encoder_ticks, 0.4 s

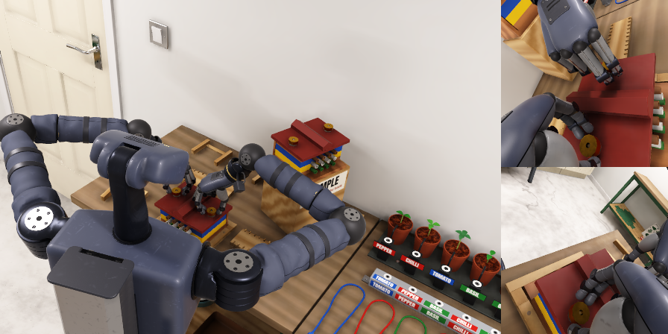R joints 86 42 -79 111 109 -67 -31, 428 -51 111, 0 -1 -100, -13 99 -1, 31, tips 15 24 124, 24 70 125, 7 70 125, -10 40 65, -21 40 58. L joints 107 45 -104 112 105 -47 -8, 479 74 110, 0 0 -100, -33 94 0, 30, tips 14 -24 124, 24 -70 125, 6 -69 125, -10 -40 66, -21 -39 57. Torso joints 619. Base. Camera -672 -394 1153, 78 17 -61, 26 -96 7
3030,2523,1151,3310,3286,1284,1696,31,15,24,124,24,70,125,7,70,125,-10,40,65,-21,40,58,3265,2564,860,3321,3241,1513,1956,30,14,-24,124,24,-70,125,6,-69,125,-10,-40,66,-21,-39,57,619,0,0,2048

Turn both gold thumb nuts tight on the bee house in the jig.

3009,2407,1180,3147,3422,1057,1287,31,15,24,124,23,70,125,6,70,125,-10,40,66,-21,39,60,3307,2542,834,3444,2871,1426,2651,30,15,-24,124,23,-70,125,6,-69,125,-10,-40,66,-22,-39,59,619,0,0,2048
